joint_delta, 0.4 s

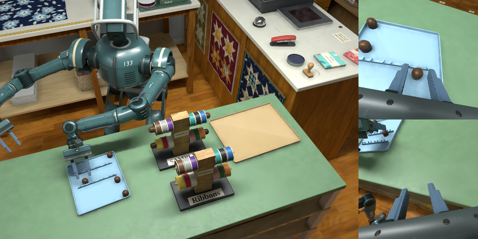R joints 55 61 -39 72 -68 77 -53, 560 -364 59, 35 69 -64, 84 -54 -11, 39. L joints 90 -5 -97 61 -137 92 100, 631 -2 46, 65 40 -64, 52 -85 1, 39. Torso joints 240. Base. Camera 1316 560 1219, -67 -14 -73, -20 98 -1

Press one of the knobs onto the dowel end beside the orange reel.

L477482489452493480502500
